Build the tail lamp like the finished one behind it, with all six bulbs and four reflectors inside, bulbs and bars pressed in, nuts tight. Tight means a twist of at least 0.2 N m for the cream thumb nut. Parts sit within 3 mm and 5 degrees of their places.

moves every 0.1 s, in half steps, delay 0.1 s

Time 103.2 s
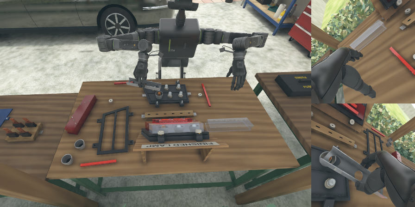C551 R479667429499600500477500403042t515519624i524576625m506576625r489543556l478542551e411631483 L614661428500600500498500600096t515512623i521394624m504394625r487393622l472396602e671632504

B493437561
B493432565
B493429567
B493429567
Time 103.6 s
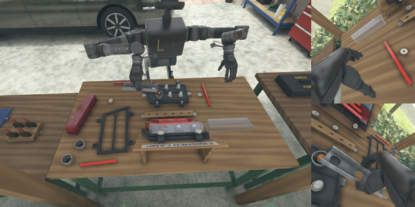C551 R473667421499600500495500400042t515519624i524576625m506576625r489543556l478542551e397631462 L606661446500600500480500598096t515512623i521394624m504394625r487393622l472396602e648632531

B493430567
B493430567
B493435563
B493440557
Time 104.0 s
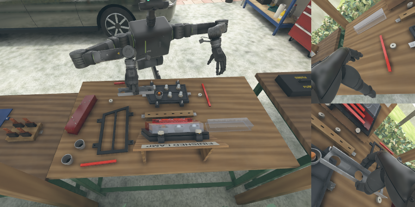C551 R468668413499600500514500401042t515519624i524576625m506576625r489543556l478542551e386631438 L594661462500600500462500592096t515512623i521394624m504394625r487393622l472396602e619632554

B494446551
Rt500514498 B494453544
B495462537
B496472527
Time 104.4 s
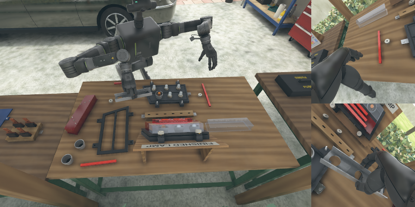C551 R465668406500600500527500404042t515519624i524576625m506576625r489543556l478542551e381631420 L584661471500600500450500587096t515512623i521394624m504394625r487393622l472396602e596632566

B498482518
B499492508
hold
hold
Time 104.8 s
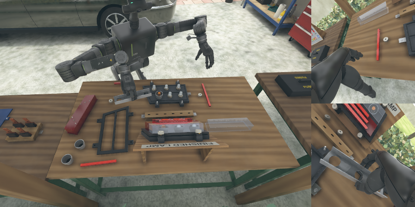C551 R465668404499600500530500405042t515519624i524576625m506576625r489543556l478542551e380630416 L582661473500600500447500585096t515512623i521394624m504394625r487393622l472396602e591632569

hold
hold
hold
R519498515500502500500
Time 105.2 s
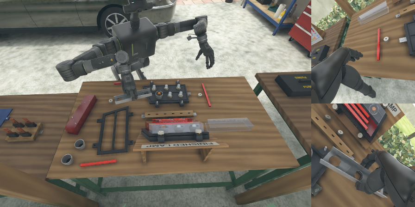C551 R465668404499600500530500405042t515519624i524576625m506576625r489543556l478542551e380631416 L582661473500600500447500585096t515512623i521394624m504394625r487393622l472396602e591632568

R544498530500506500500
R571498549500510500500
R588498558500512500500
R602500567500514500500e644456474
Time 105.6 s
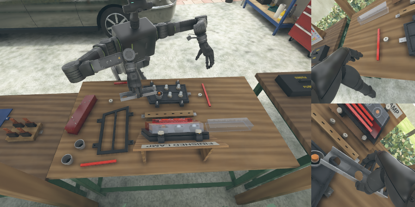C551 R478668412499600500525500403042t515519624i524576625m506576625r489543556l478542551e398628410 L582661473500600500447500585096t515512623i521394624m504394625r487393622l472396602e591632568

R608502572500514500500e650420496
R608502574500514500500e656404520
R607502573499516499500e651412538
R601504570500516497500e644444545
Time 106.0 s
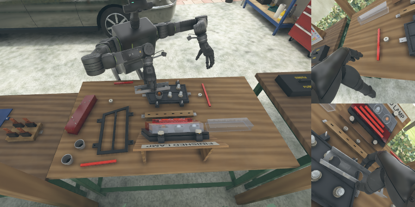C551 R500669426499600500515500401042t515519624i524576625m506576625r489543556l478542551e428612412 L582661474500600500447500585096t515512623i521394624m504394625r487393622l472396602e591632568

R595504563500516497500e629462550
R575512550501512499500e603476547
R556510538500510500500e576484539
R529508523e543494523
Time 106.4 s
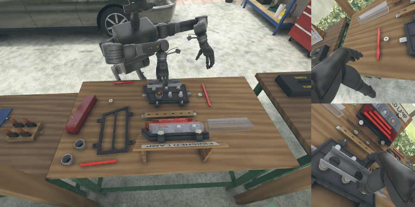C551 R516671436499600499505500400042t515519624i524576625m506576625r489543556l478542551e450606421 L582661474500600500447500585096t515512623i521394624m504394625r487393622l472396602e591632568

Re517498509
R497498500500500497500
R496496498
hold
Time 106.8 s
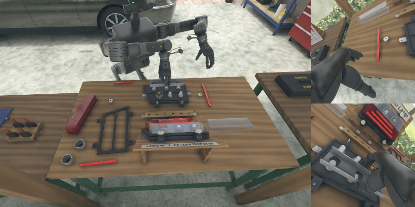C551 R518671437500600500504500400042t515519624i524576625m506576625r489543556l478542551e451606422 L582661473500600500447500585096t515512623i521394624m504394625r487393622l472396602e591632568

hold
R501506501501500501500
R501516501
R501526501
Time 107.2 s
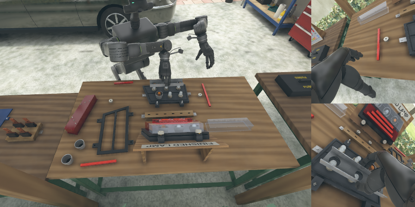C551 R518673438499600500504500400042t515519624i524576625m506576625r489543556l478542551e452607422 L582661474500600500447500585096t515512623i521394624m504394625r487393622l472396602e591632568

R499530501
R497532503
R496530501500500500500
R497524500
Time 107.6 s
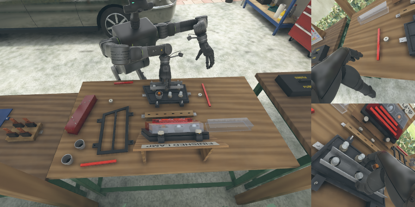C551 R518680438499600500504500400042t515519624i524576625m506576625r489543556l478542551e454610421 L582661474500600500447500585096t515512623i521394624m504394625r487393622l472396602e591632568

R497518500
R499512501
R499512501
R497510500
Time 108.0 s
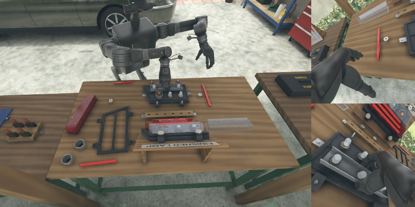C551 R518683438499600500504500400042t515519624i524576625m506576625r489543556l478542551e455612420 L582661474500600500447500585096t515512623i521394624m504394625r487393622l472396602e591632568

R497512500
hold
hold
hold
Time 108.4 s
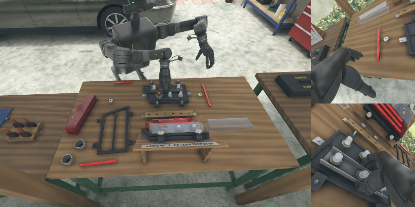C551 R518685438499600500504500400045t514517624i524577625m506577625r489543556l478542551e455613420 L582661474500600500447500585096t515512623i521394624m504394625r487393622l472396602e591632568

Rt500507499i499497500m500497499
Rt500501500i500499500m500499500
Rt500499500i500501500m500501500
Rt500498500i500502500m500502500
Rt500498500i500502500m500502500
Rt500498500i500503500m500503500
Rt500497500i500502500m500502500
Rt500497500r500500503l500500502
Rr500498506l501498505
Rr500499504l500499503
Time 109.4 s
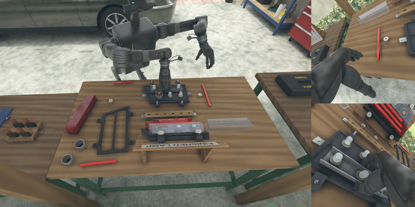C551 R518685438499600500504500400052t514514624i524580625m506580625r489543558l478542552e455613420 L582661474500600500447500585096t515512623i521394624m504394625r487393622l472396602e591632568

Rt501499500r501497504l501498505
Rr501498504l501499504
Rl501499503
Rr500500502l500500502
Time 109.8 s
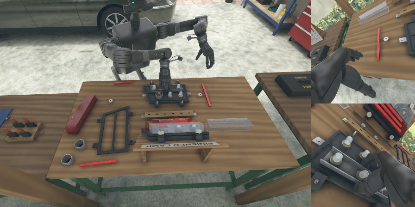C551 R518685438499600500504500400052t515513624i524580625m506580625r490540564l479539558e455613420 L582661474500600500447500585096t515512623i521394624m504394625r487393622l472396602e591632568

Rr500501501l500500501
R497494500t500498500i500503500m500503500r499501501
R497476500
R490456495t500498500
R467444476500498500500
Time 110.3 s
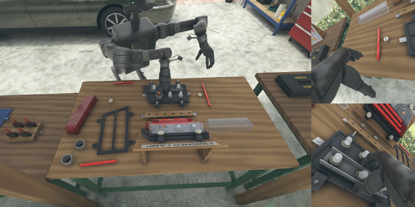C551 R518682438499600500504500400056t515511624i524583625m506583625r490540566l478539560e454612420 L582661474500600500447500585096t515512623i521394624m504394625r487393622l472396602e591632568

R441446453500494500500e419468476
R417456430500492500500e387474468
R405466419500492500500e368484468
R398476414500494500500
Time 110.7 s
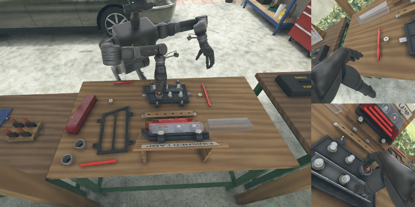C551 R506673427499600500508500400057t515511624i524583625m506583625r490540566l478539560e433607415 L582661474500600500447500585096t515512623i521394624m504394625r487393622l472396602e591632568

R398480414500494500500
R398484414500494500500
R395486414500494500500e358524505
R396490416500494500500e363526516
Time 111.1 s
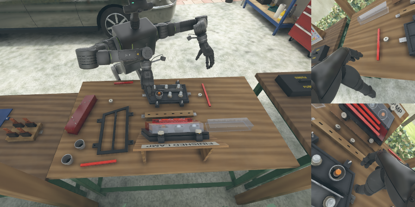C551 R486669410499600501512501401057t515511624i524583625m506583625r490540566l478539560e404611413 L582661474500600500447500585096t515512623i521394624m504394625r487393622l472396602e591632568

R398490414
R396494413500496500500
R396496413500494500500
R396498413497494500500
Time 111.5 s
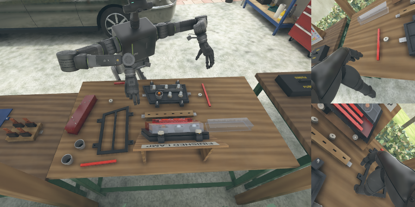C551 R466668393500600501516501401057t515511624i524583625m506583625r490540566l478539560e379619419 L582661474500600500447500585096t515512623i521394624m504394625r487393622l472396602e591632568

R396500413497494500500e416542544
R399500413499494501500e430536542
R399502413500494500500e441534540
R398504414
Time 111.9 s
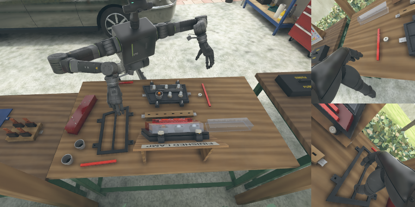C551 R445668376499600501520501402057t515511624i524583625m506583625r490540566l478539560e364627427 L582661473500600500447500585096t515512623i521394624m504394625r487393622l472396602e591632568

R396506413499496499500
R398508414497494500500
R399510416499494501500
R401516417499494501500
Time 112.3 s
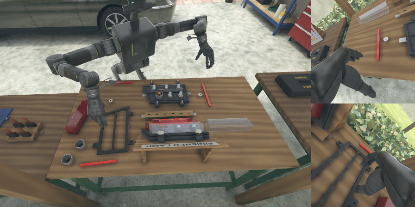C551 R425670358500600500523500403057t515511624i524583625m506583625r490540566l478539560e358632432 L582661473500600500447500585096t515512623i521394624m504394625r487393622l472396602e591632568

R402520416499494501500
R403526420497494500500
R413532428499494499500e508498490
R435538446e510498488
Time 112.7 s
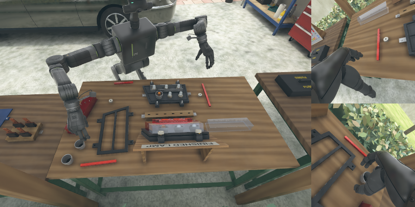C551 R405675342500600501527501404057t515511624i524583625m506583625r490540566l478539560e358634432 L582661473500600500447500585096t515512623i521394624m504394625r487393622l472396602e591632568

R458538465499498501500e509498489
R481526485
hold
R501498501
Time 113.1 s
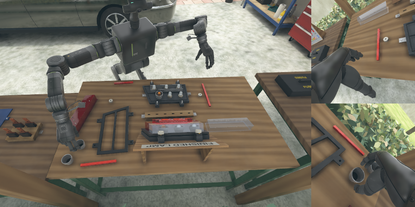C551 R397682335500600501529501404057t515511624i524583625m506583625r490540566l478539560e360633430 L582661473500600500447500585096t515512623i521394624m504394625r487393622l472396602e591632568

hold
hold
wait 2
R501494504
R503494506
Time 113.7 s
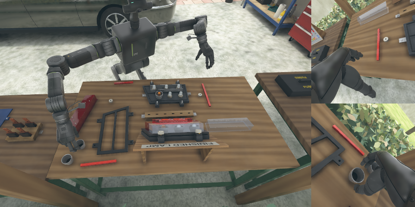C551 R397682335500600500529500404057t515511624i524583625m506583625r490540566l478539560e360633430 L582661473500600500447500585096t515512623i521394624m504394625r487393622l472396602e591632568

hold
hold
hold
R501510499500498500500
R503522497
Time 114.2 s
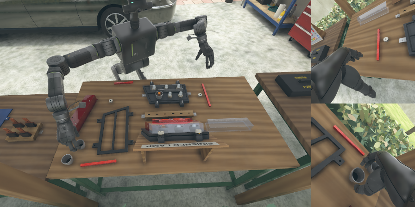C551 R398682335500600500529500404057t515511624i524583625m506583625r490540566l478539560e360634430 L582661473500600500447500585096t515512623i521394624m504394625r487393622l472396602e591632568

R503528497
R503520500499500499500
R500512503
hold
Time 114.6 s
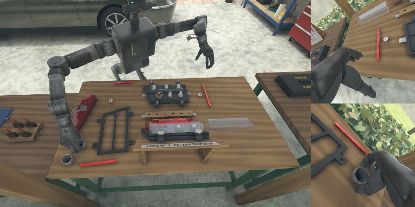C551 R398687335500600500530500404057t515511624i524583625m506583625r490540566l478539560e360634430 L582661473500600500447500585096t515512623i521394624m504394625r487393622l472396602e591632568

R500498503
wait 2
Rt500506500i500494500m500495500
Rt500511500i500489500m500489500
Rt500504500i500498500m500499500
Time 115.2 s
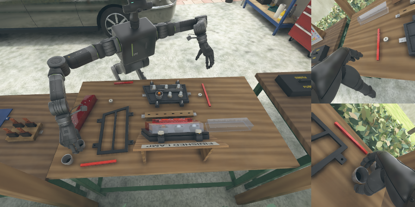C551 R398687335500600500530500404052t515513624i524580625m506581625r490540566l478539560e360634430 L582661473500600500447500585096t515512623i521394624m504394625r487393622l472396602e591632568

Rt500508499i500497500m500497500r500500498l501500498
Rt501513498i499495499m500496499r500500497
Rt501514498i499493499m500493499l501500497
R500492503t501513498i499492499m500493499r500500497
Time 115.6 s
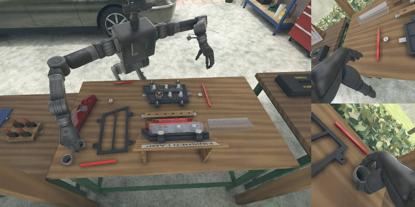C551 R398687335500600500530500404042t515520624i524576625m506577625r490540564l479539558e360634430 L582661473500600500447500585096t515512623i521394624m504394625r487393622l472396602e591632568

R500486503t501513498i500492499m500493499r500500497l501500497
R505472506
R514454509r500501497l500500498
R534440523t501514497l500500498
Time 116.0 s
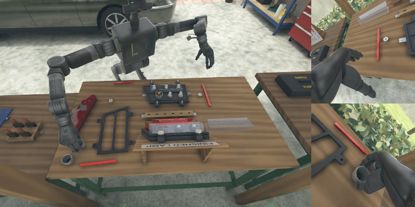C551 R399684335500600500530500405041t515520624i524575625m506576625r490540560l479539555e360634430 L582661473500600500447500585096t515512623i521394624m504394625r487393622l472396602e591632568

R562438541
R588444558i499493499r500501497l500501498
R604454567e506486497
R611464569e515482492
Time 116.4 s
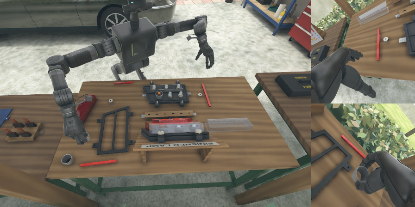C551 R412673343500600500529500404041t515520624i524575625m506576625r490541558l478540553e360632431 L582661473500600500447500585096t515512623i521394624m504394625r487393622l472396602e591632568

R614472572r500501499l500501499e522478485
R614478572e529476479
R615480573e534474475
R613484573e544468471
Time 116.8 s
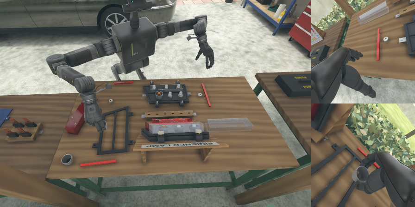C551 R435668357500600500529500404041t515520624i524575625m506576625r490542556l478541551e365627427 L582661473500600500447500585096t515512623i521394624m504394625r487393622l472396602e591632568

R614486575
R615488573
R614490572
R614490572e582458466
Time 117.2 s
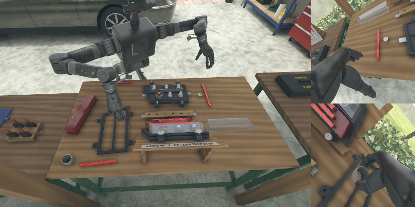C551 R458666371500600500529500404041t515520624i524575625m506576625r490542556l478541551e377621419 L582661473500600500447500585096t515512623i521394624m504394625r487393622l472396602e591632568

R613492573e589454470
R613492573501498499500
R613498573
R613498570
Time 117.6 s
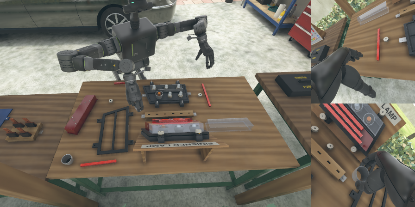C551 R481665385500600500530500405041t515520624i524575625m506576625r490542556l478541551e396613414 L582661474500600500447500585096t515512623i521394624m504394625r487393622l472396602e591632568

R613498570e621472490
R613498573e625470500
R613498573e627476509
R611502572e628486516
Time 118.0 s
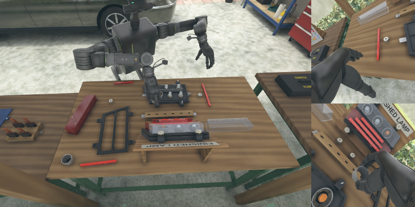C551 R504665399500600500530500405041t515520624i524575625m506576625r490542556l478541551e421607413 L582661473500600500447500585096t515512623i521394624m504394625r487393622l472396602e591632568

R611506572e628492524
R609506569
R604506567
R591508558
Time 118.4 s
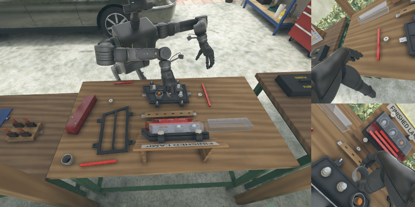C551 R527667413500600500530500405041t515520624i524575625m506576625r490542556l478541551e445607418 L582661474500600500447500585096t515512623i521394624m504394625r487393622l472396602e591632568

R573512547
R544510530
R518506514
hold
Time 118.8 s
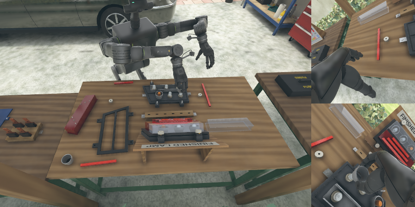C551 R541669422500600501530500405041t515520624i524575625m506576625r490542556l478541551e457610423 L582661474500600500447500585096t515512623i521394624m504394625r487393622l472396602e591632568

hold
hold
hold
hold
hold
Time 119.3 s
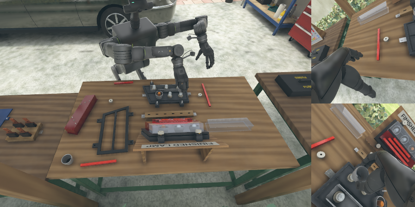C551 R541669422501600500530500405041t515520624i524575625m506576625r490542556l478541551e457610423 L582661474500600500447500585096t515512623i521394624m504394625r487393622l472396602e591632568

R493498498
hold
hold
hold
R501506501496500501500m500493498r500501499l500501499e511496509
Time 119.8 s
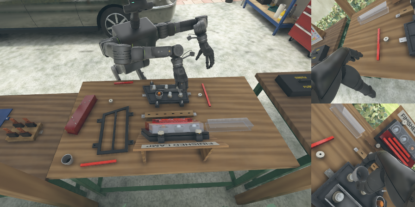C551 R540669421501600500530500405041t515520624i524575625m506576625r490542556l478541551e456610422 L582661474500600500447500585096t515512623i521394624m504394625r487393622l472396602e591632568

R503516503494500503500
R503526503496500504500
R500528500
R497532500
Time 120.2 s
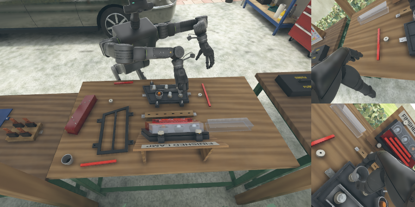C551 R541674421498600498530498405041t515520624i524575625m507576625r490543555l478542550e459611423 L582661474500600500447500585096t515512623i521394624m504394625r487393622l472396602e591632568

R497532500
R497528503
R499522501
R499518501
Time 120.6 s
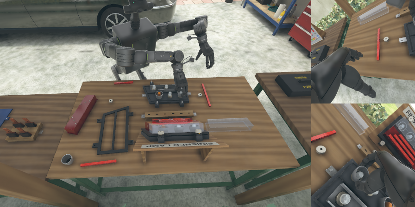C551 R541680421499600498530498405041t515520624i524575625m507576625r490543555l478542550e460614423 L582661474500600500447500585096t515512623i521394624m504394625r487393622l472396602e591632568

R497516500
R497510500
hold
hold
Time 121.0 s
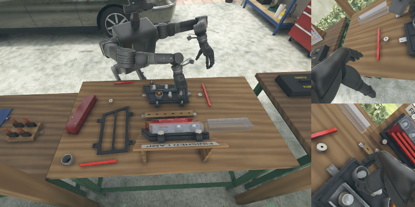C551 R541683421499600498530498405041t515520624i524575625m507576625r490543555l478542550e460616422 L582661474500600500447500585096t515512623i521394624m504394625r487393622l472396602e591632568

hold
Rt501507499i499496500m500496499
Rt500499500i500499500m500499500
Ri500501500m500501500
Rt500499500i500502500m500502500
Rt500499500i500503500m500503500
Rt500498500i500503500m500503500
Rt500495500i500504500m500504500r500498504l501498503
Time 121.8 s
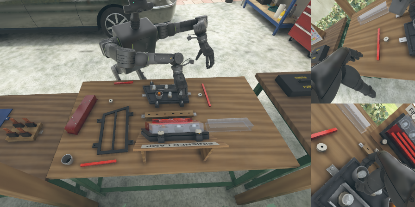C551 R541683421498600498530498405046t515518624i524578625m507579625r490543555l478542550e460616422 L582661474500600500447500585096t515512623i521394624m504394625r487393622l472396602e591632568

Rt500495500m500502500r500499503l500499503
Rr500498507l501498506
Rr500499504l500499503
Rl501498503
